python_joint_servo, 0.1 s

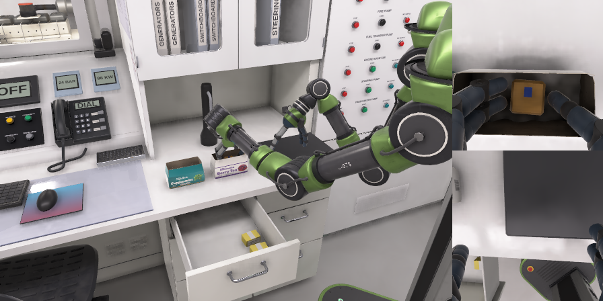R joints 10 3 139 36 -107 139, 454 -219 297, 15 -1 -99, -63 -77 -8, 126, tips 0 -75 146, 12 74 147, -12 74 147. L joints -23 42 67 43 -104 69, 655 -123 244, 27 -24 -93, -75 -66 -5, 43, tips 0 31 146, 12 -30 147, -12 -30 146. Torso joints 506. Camera 193 867 903, 38 -78 -50, -91 -42 -2
right.servo_j([0.166, 0.048, 2.427, 0.633, -1.860, 2.427])
right.gripper.move(0.126)
right.move_thumb(0.000, -0.075, 0.146)
right.move_index(0.012, 0.074, 0.147)
right.move_middle(-0.012, 0.074, 0.147)
left.servo_j([-0.405, 0.728, 1.165, 0.759, -1.821, 1.201])
left.gripper.move(0.043)
left.move_thumb(0.000, 0.031, 0.146)
left.move_index(0.012, -0.030, 0.147)
left.move_middle(-0.012, -0.030, 0.146)
torso.move(0.506)

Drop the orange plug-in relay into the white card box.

left.servo_j([-0.406, 0.743, 1.204, 0.769, -1.860, 1.240])
left.gripper.move(0.044)
left.move_middle(-0.012, -0.029, 0.146)
